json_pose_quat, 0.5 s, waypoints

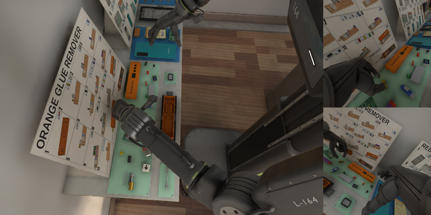R 376 -227 144, 0 21 -98, 100 0 0, 81, tips 13 -10 103, 18 89 104, 3 90 105, -11 90 102, -24 88 86. L 481 -16 41, -18 -38 -91, -90 43 0, 8, tips 13 -24 104, 13 -53 105, 5 -37 62, -8 -34 55, -18 -33 50. Base. Camera 369 298 687, 1 -45 -89, -100 -6 2
{"right": {"position": [0.376, -0.227, 0.144], "rotation": [0.074, -0.705, -0.702, -0.075], "gripper": 0.081, "thumb": [0.013, -0.010, 0.103], "index": [0.018, 0.089, 0.104], "middle": [0.003, 0.090, 0.105], "ring": [-0.011, 0.090, 0.102], "little": [-0.024, 0.088, 0.086]}, "left": {"position": [0.481, -0.016, 0.041], "rotation": [0.182, 0.520, -0.827, 0.115], "gripper": 0.008, "thumb": [0.013, -0.024, 0.104], "index": [0.013, -0.053, 0.105], "middle": [0.005, -0.037, 0.062], "ring": [-0.008, -0.034, 0.055], "little": [-0.018, -0.033, 0.050]}, "base": [0.000, 0.000, 0.000]}

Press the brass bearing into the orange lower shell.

{"right": {"rotation": [0.074, -0.705, -0.702, -0.074]}, "left": {"position": [0.477, -0.024, 0.021], "rotation": [0.182, 0.523, -0.825, 0.116], "gripper": 0.009, "thumb": [0.012, -0.024, 0.105], "index": [0.012, -0.055, 0.106], "middle": [0.005, -0.036, 0.063], "ring": [-0.008, -0.034, 0.056], "little": [-0.018, -0.033, 0.051]}}
